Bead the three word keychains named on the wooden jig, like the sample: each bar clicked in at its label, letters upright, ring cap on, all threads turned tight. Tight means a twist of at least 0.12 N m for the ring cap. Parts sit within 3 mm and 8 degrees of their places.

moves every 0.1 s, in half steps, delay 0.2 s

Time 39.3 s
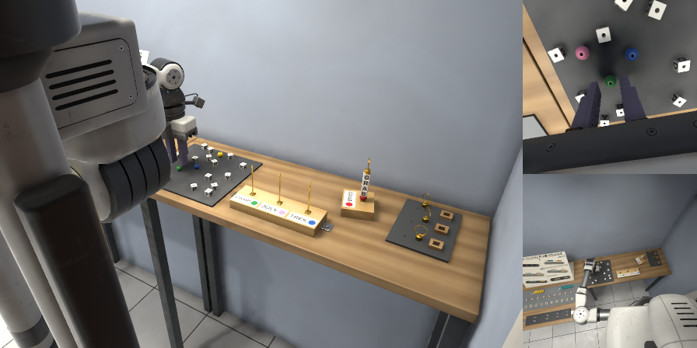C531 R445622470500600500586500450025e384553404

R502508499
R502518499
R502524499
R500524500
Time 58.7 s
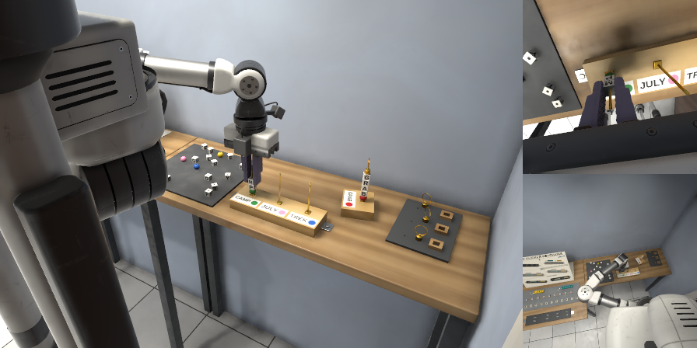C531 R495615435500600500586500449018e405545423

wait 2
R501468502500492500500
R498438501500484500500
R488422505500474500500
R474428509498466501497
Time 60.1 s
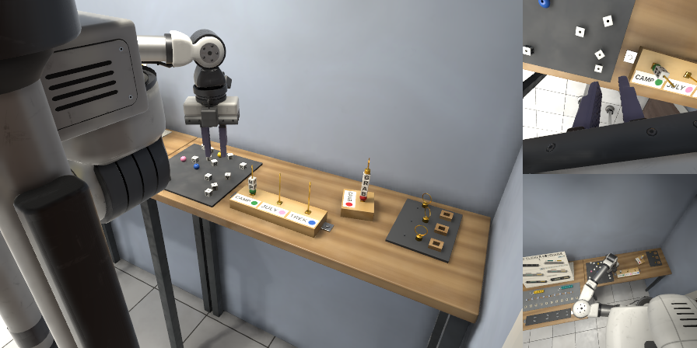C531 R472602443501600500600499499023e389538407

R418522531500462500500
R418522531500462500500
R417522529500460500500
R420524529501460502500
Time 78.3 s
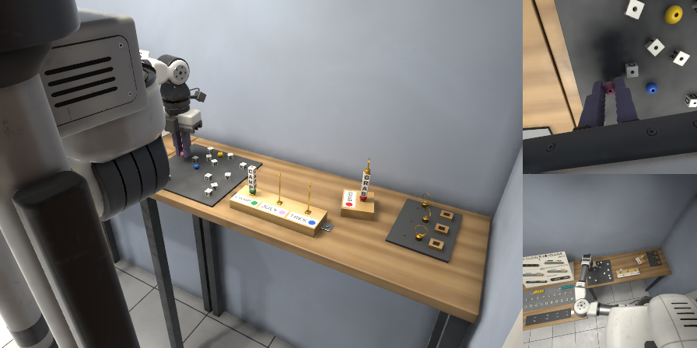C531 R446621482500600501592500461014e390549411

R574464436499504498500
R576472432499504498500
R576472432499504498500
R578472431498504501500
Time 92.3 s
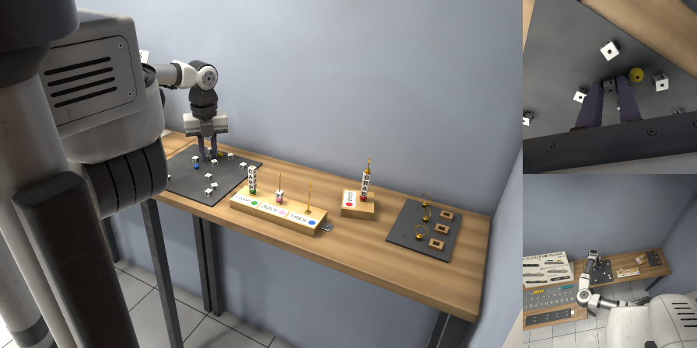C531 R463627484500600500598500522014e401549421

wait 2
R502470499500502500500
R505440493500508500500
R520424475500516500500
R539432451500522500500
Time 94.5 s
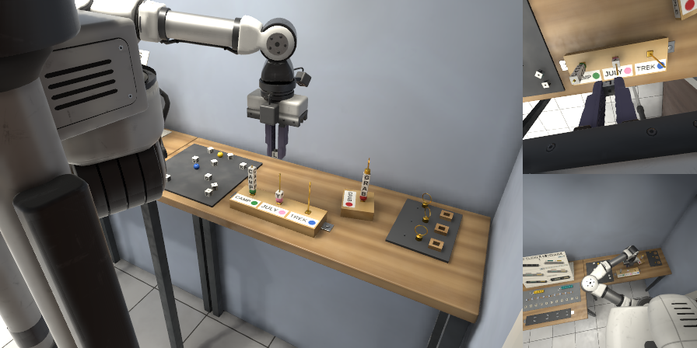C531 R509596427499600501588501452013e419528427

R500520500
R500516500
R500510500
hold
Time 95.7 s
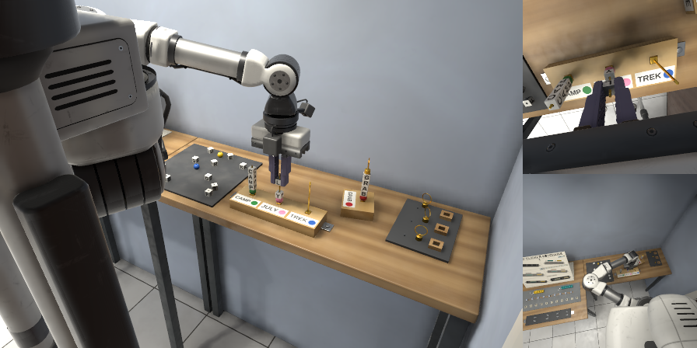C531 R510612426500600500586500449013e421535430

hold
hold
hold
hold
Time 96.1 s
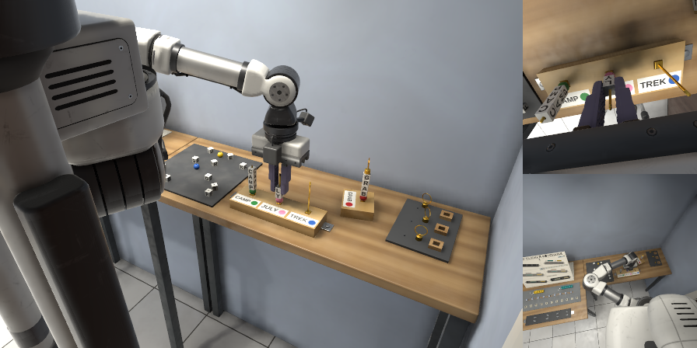C531 R510615426500600500586500449021e422537431

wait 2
R498468501500494500500
R497434505500488500497
R486414520500478500500
R474416538500470500500
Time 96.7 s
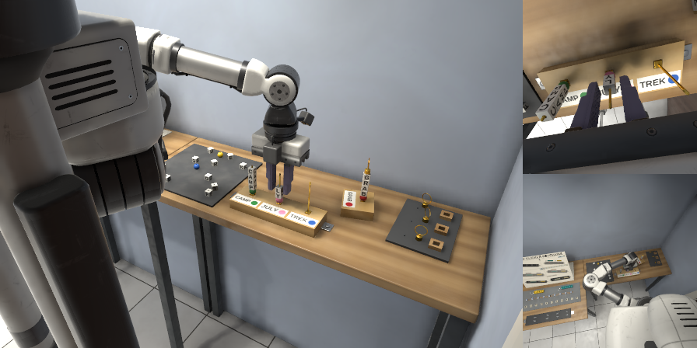C531 R510613426500600500587500451026e421536431

R458438562500464500500
R447466580500464500500
R439494589498464501500
R438514590498464501500
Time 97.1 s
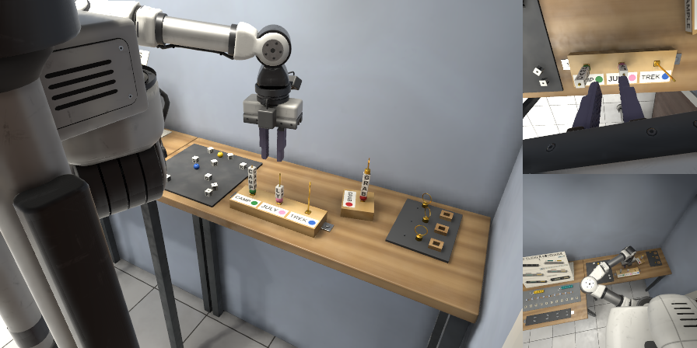C531 R505597433500600500595500468023e415528425

R441526590501464502500
R441530590501466502500
R441532588500466500500
R441532588500464500500
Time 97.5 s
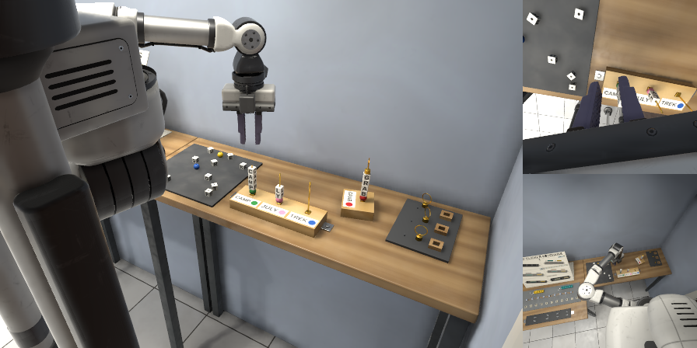C531 R492598452500600500600500494023e407530421

R441532588503464500500
R441532588503464500500
R439532589501466502500
R441534588501466502500
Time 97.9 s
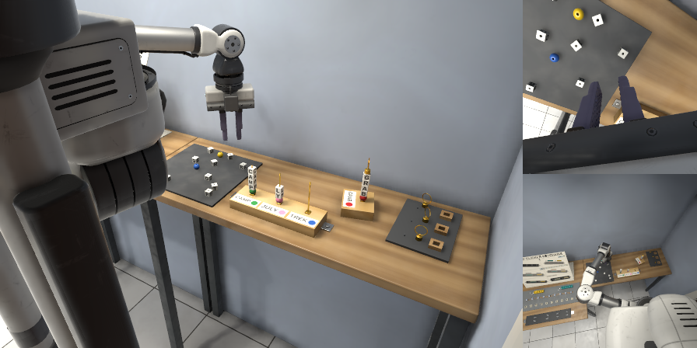C531 R480605470500600499598500519023e405535421

R445542584500464500500
R452550576500466500500
R466556550501472502500
R484554524503480500500
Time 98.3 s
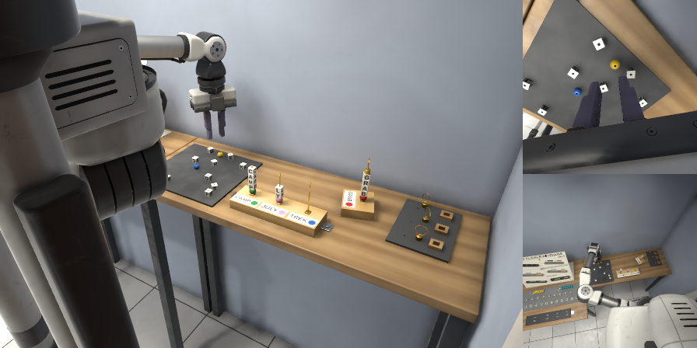C531 R468612488500600499590500543023e406541423

R497536508
R500514503
hold
hold
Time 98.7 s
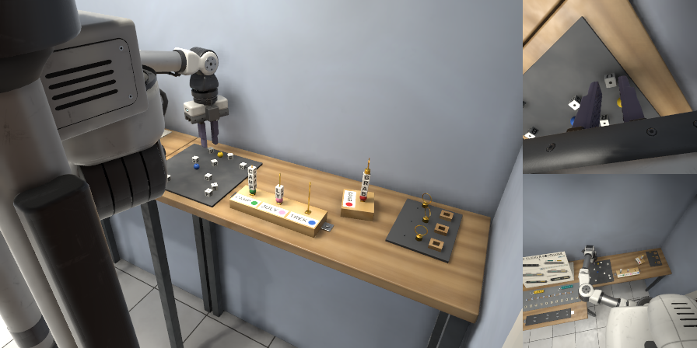C531 R463622495500600500583500556023e408547425

R502508499
R502516499500502500500
R502524499500504500500
R500522500
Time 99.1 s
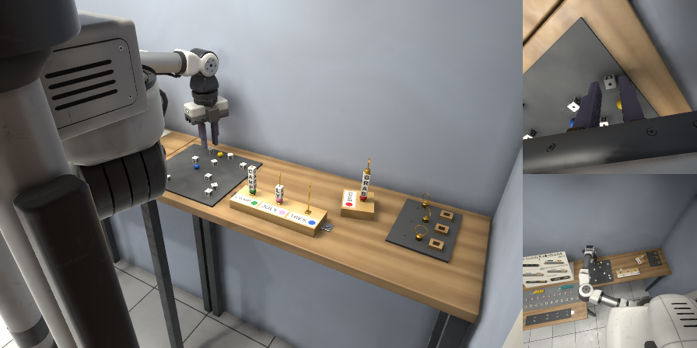C531 R463623495500600500583500556023e408547425

R499514498
hold
hold
R500500500500500500477
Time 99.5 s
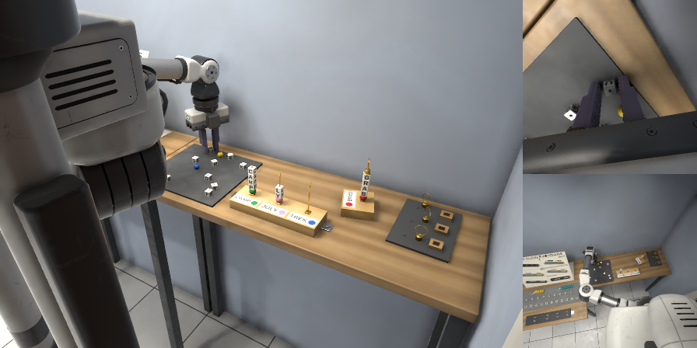C531 R463627495500600500584500555023e408549426

hold
hold
hold
hold
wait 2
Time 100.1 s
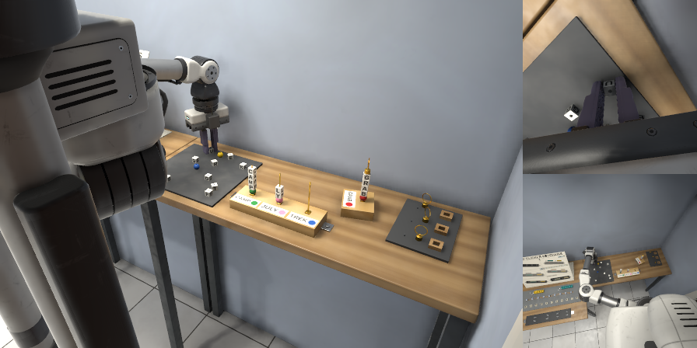C531 R463627495500600500584500555013e408549426

hold
R503466497500504500500
R508434491500512500500
R524422466500524500500
R542436438500534500500
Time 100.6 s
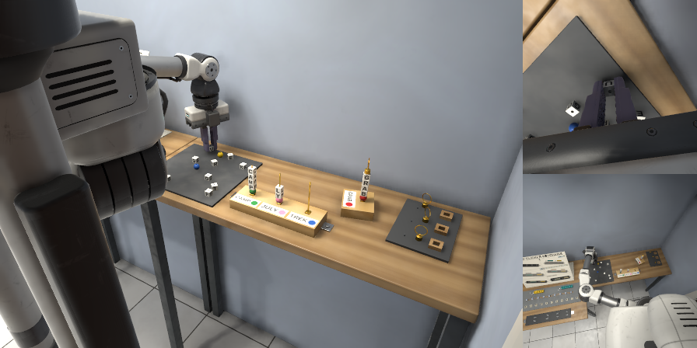C531 R463623495500600500585500553013e407548425

R554452419498538501500
R559462412498538501500
R562468410499538498500
R564468408499538498500
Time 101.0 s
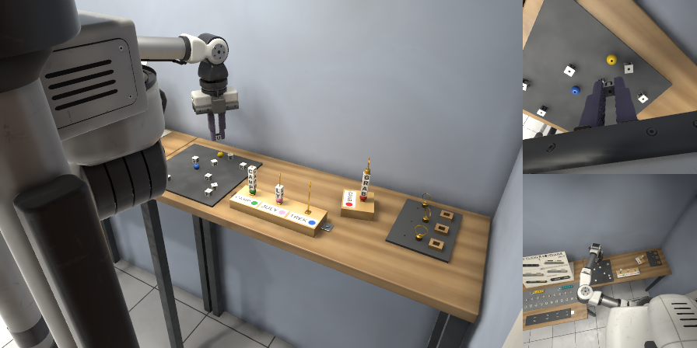C531 R472610482500600501595500532013e405540422

R562468407497540500500
R562468407498540501500
R562468410500538500500
R562468410499538498500
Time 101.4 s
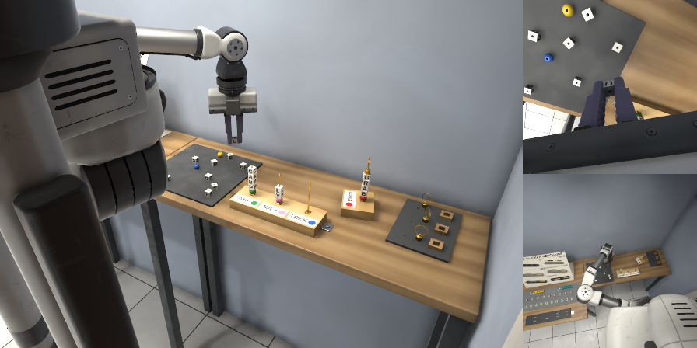C531 R485604463500600500600500504013e405534421

R562468410499538498500
R561470408497538500500
R561472408498540501500
R559480412500538500500e545482519
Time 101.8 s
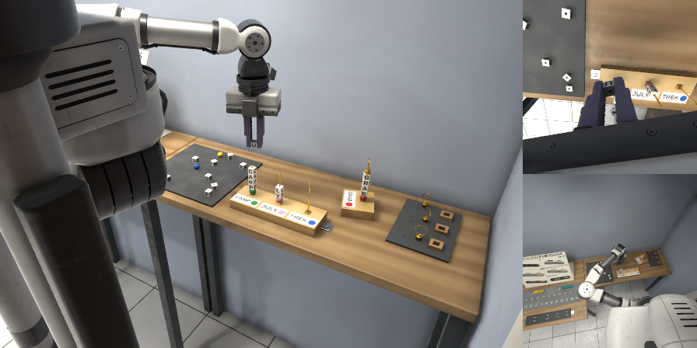C531 R498597444500600501597500477013e409530422

R546512431499532498500e541496520
R532544454499526498500e531518521
R516548479499516498500
R506534492
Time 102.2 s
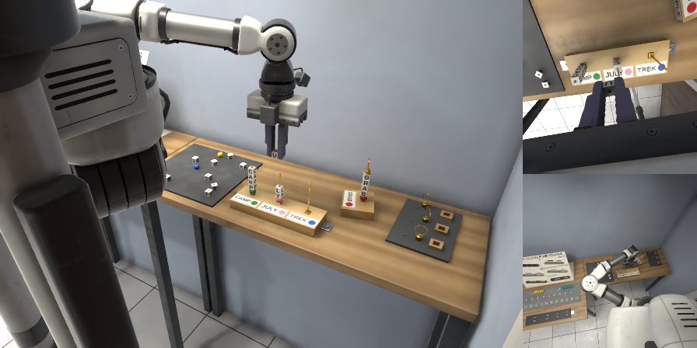C531 R508596427500600500589500453013e418527426

R499522498
R499520498
R501512502
hold
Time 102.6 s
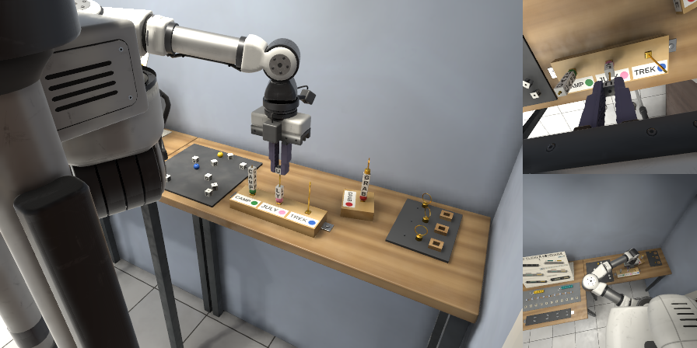C531 R510603426500600500586500449013e420531429

hold
hold
R498520501
R500538500
R500538500
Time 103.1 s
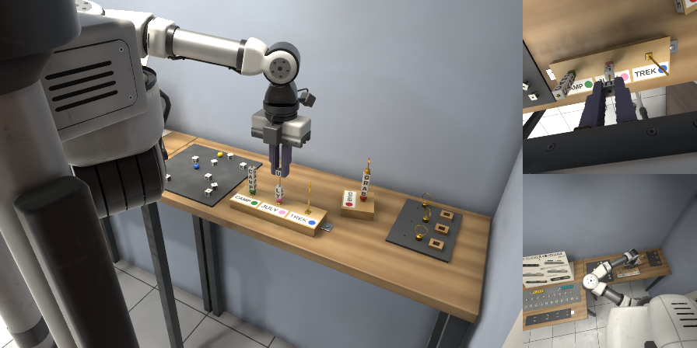C531 R510605426500600500586500449013e420532429

R500524500500500500513
R500512500
hold
hold
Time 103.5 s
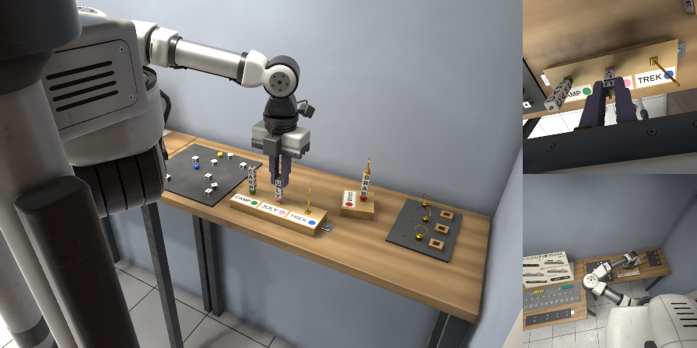C531 R510611426500600500586500449013e421535430

hold
hold
hold
hold
R496468501
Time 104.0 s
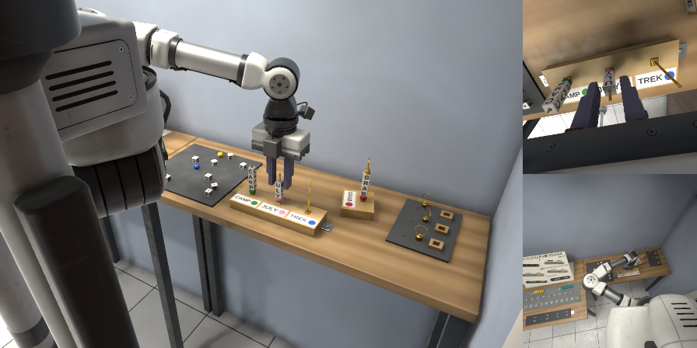C531 R510612426500600500586500449026e421536430

R490438506500498500497
R464432523500496500500
R436450539500494500500
R415478552500494500500
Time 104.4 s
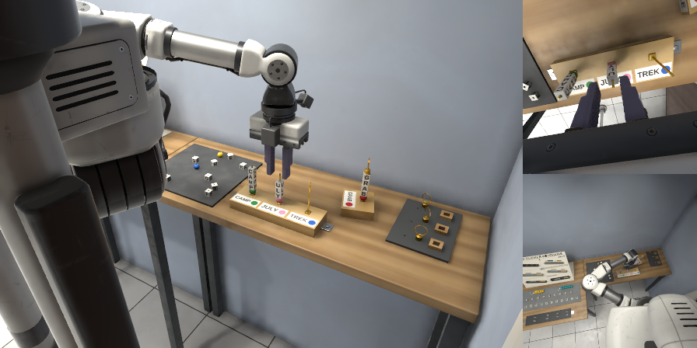C531 R508604427501600500587500450026e419533429

R408500555498494501500
R406514557498492501500
R405518555500492500500
R405518555501494502500
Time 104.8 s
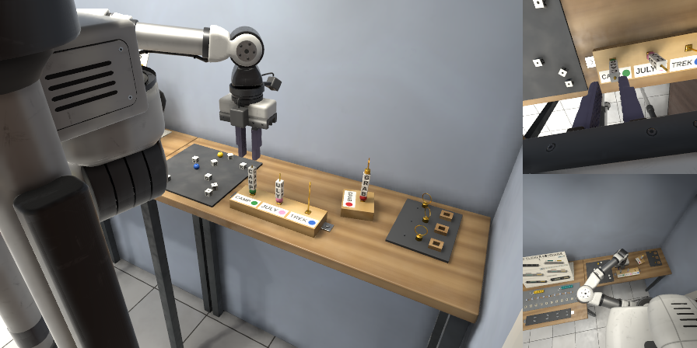C531 R491600437500600500589500454023e405532420

R405516555501494502500
R406516557500494500500
R406516557500494500500
R405516558501494502500
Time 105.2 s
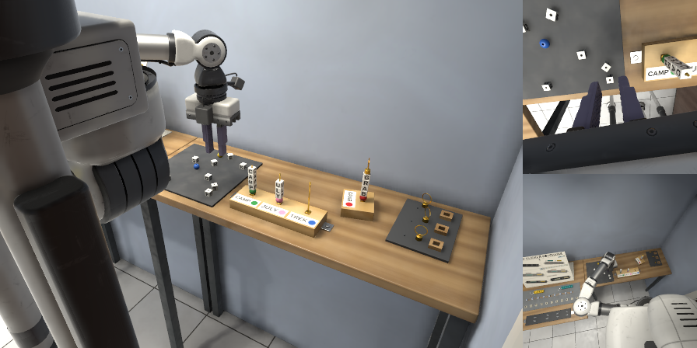C531 R471603449500600500591500458023e392535410

R405516558501492502500
R406518557500492500500
R408524555500494500500
R417540550501494502500
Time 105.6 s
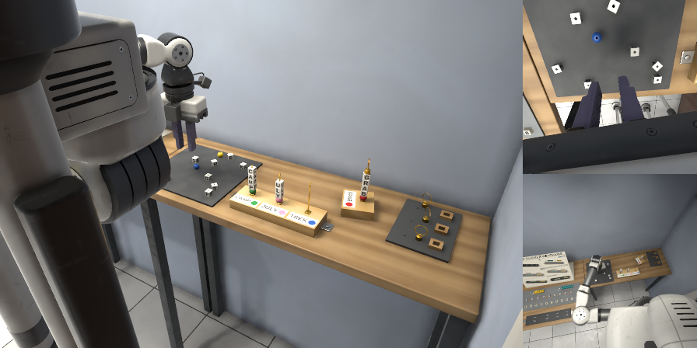C531 R451607461500600500593500463023e384539402

R429556543501494502500
R454564526500494500500
R478560514
R495538504
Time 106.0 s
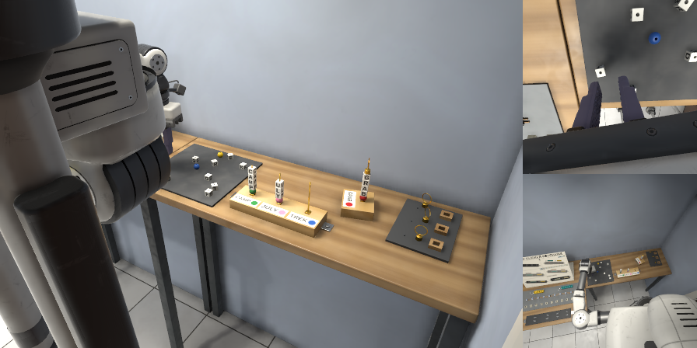C531 R435616471500600499594500467023e381545399

hold
hold
hold
R501508502501502502500
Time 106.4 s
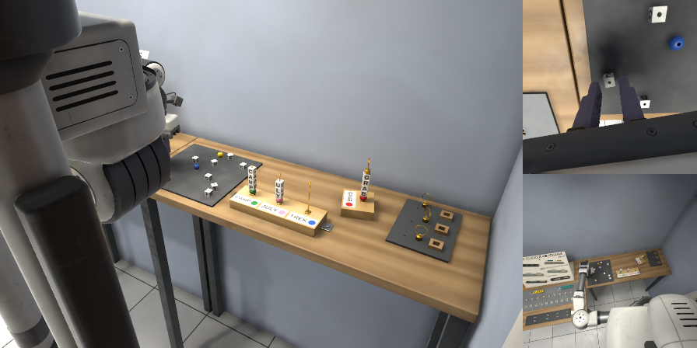C531 R433622471500600499595500468023e381549399

R500518503501504502500
R501524502500504500500
R500522500
R500514500
hold
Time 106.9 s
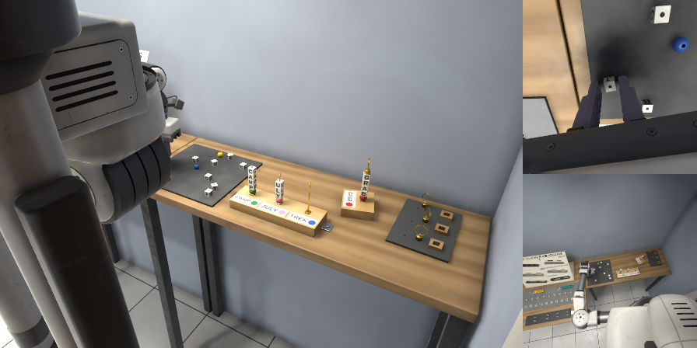C531 R434625472500600500594500466023e381550400

hold
R500500500500500500477
hold
hold
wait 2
